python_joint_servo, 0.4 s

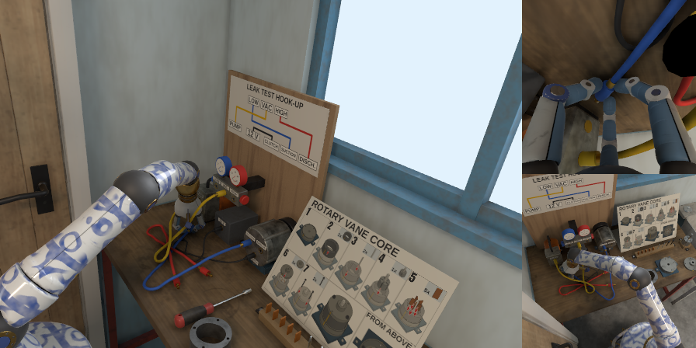R joints 4 55 39 66 -31 53 -78, 676 210 817, 21 19 -96, -37 92 10, 19, tips 0 -18 146, 13 8 146, -16 10 146. Torso joints 417. Base. Camera -35 -638 1536, 72 56 -41, 65 -75 10
arm.servo_j([0.067, 0.966, 0.682, 1.158, -0.545, 0.925, -1.362])
arm.gripper.move(0.019)
arm.move_thumb(0.000, -0.018, 0.146)
arm.move_index(0.013, 0.008, 0.146)
arm.move_middle(-0.016, 0.010, 0.146)
torso.move(0.417)
base.move(0.000, 0.000, 0.000)

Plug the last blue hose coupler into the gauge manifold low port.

arm.servo_j([0.068, 0.972, 0.683, 1.156, -0.544, 0.923, -1.365])
arm.gripper.move(0.000)
arm.move_thumb(0.000, -0.009, 0.143)
arm.move_index(0.004, 0.002, 0.141)
arm.move_middle(-0.006, 0.003, 0.141)
